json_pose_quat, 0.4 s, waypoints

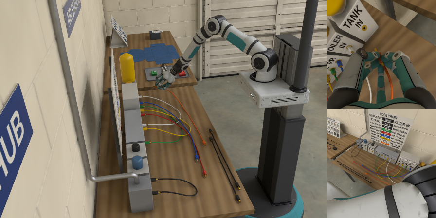R 616 -497 92, 68 -20 -71, -69 16 -71, 16, tips 0 -20 146, 11 -4 142, 9 10 143, -9 10 143, -12 -5 143. Base. Camera 805 1659 1118, -9 -87 -49, -99 13 -5
{"arm": {"position": [0.616, -0.497, 0.092], "rotation": [0.222, -0.566, 0.730, -0.312], "gripper": 0.016, "thumb": [0.000, -0.020, 0.146], "index": [0.011, -0.004, 0.142], "middle": [0.009, 0.010, 0.143], "ring": [-0.009, 0.010, 0.143], "little": [-0.012, -0.005, 0.143]}, "base": [0.000, 0.000, 0.000]}

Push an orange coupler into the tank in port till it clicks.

{"arm": {"position": [0.687, -0.525, 0.068], "rotation": [0.238, -0.668, 0.584, -0.395], "gripper": 0.015, "thumb": [0.000, 0.008, 0.127], "index": [-0.018, 0.006, 0.116], "middle": [-0.011, -0.016, 0.115], "ring": [0.011, -0.015, 0.116], "little": [0.018, 0.006, 0.117]}}
